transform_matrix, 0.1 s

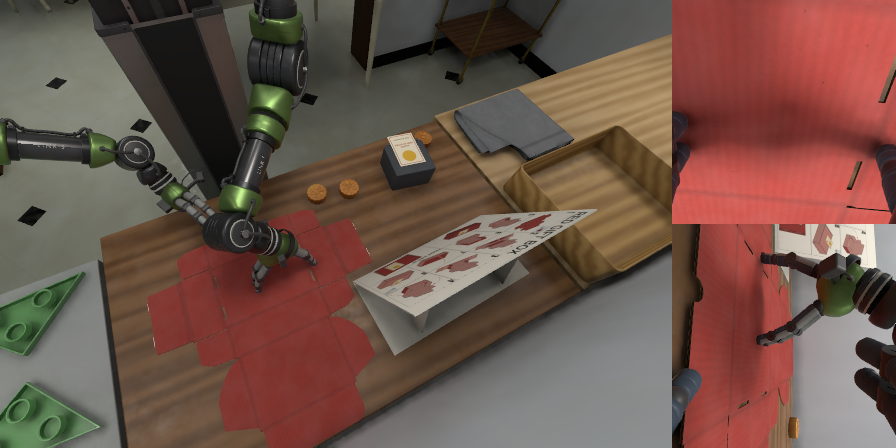R 257 -74 80, 86 47 -19, 17 8 98, 107, tips 0 -67 144, 12 57 147, -12 57 147. L 416 48 17, 14 -1 -99, -1 100 -2, 126, tips 0 75 146, 12 -74 147, -12 -74 147. Base. Camera 680 41 736, -41 22 -88, 41 91 3
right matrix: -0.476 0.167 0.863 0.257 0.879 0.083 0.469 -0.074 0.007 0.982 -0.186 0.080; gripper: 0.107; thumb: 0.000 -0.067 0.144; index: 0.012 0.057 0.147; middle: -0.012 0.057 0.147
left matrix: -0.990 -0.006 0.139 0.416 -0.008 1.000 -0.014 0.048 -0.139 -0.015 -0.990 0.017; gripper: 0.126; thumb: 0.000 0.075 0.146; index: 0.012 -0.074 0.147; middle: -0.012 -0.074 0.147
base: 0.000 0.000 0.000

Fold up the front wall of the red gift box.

right matrix: -0.474 0.158 0.866 0.259 0.881 0.083 0.467 -0.074 0.001 0.984 -0.178 0.081; gripper: 0.091; thumb: 0.000 -0.060 0.145
left matrix: -0.991 -0.004 0.137 0.414 -0.005 1.000 -0.010 0.050 -0.137 -0.011 -0.990 0.002; gripper: 0.117; thumb: 0.000 0.053 0.152; index: 0.012 -0.039 0.153
